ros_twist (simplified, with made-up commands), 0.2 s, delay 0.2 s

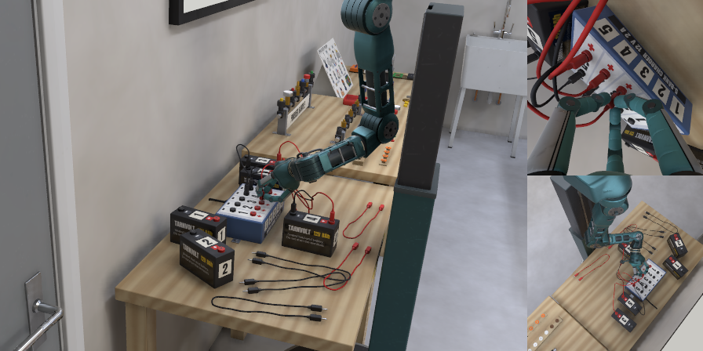R 316 0 108, 63 -19 -76, -8 95 -30, 11, tips 0 -17 151, 6 4 149, -15 9 152. Base. Camera -131 1632 888, 25 -89 -39, -95 -30 6

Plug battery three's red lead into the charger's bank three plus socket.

twist: {linear: {x: 0.016, y: -0.005, z: 0.032}, angular: {x: 0.23, y: 0.96, z: 0.05}}
gripper: {position: 0.018}
thumb: {thumb_x: 0.000, thumb_y: -0.007, thumb_z: 0.000}
index: {index_x: 0.033, index_y: 0.018, index_z: 0.010}
middle: {middle_x: 0.000, middle_y: 0.000, middle_z: 0.000}
cmd_vel: {linear: {x: 0.000, y: 0.000}, angular: {z: 0.00}}
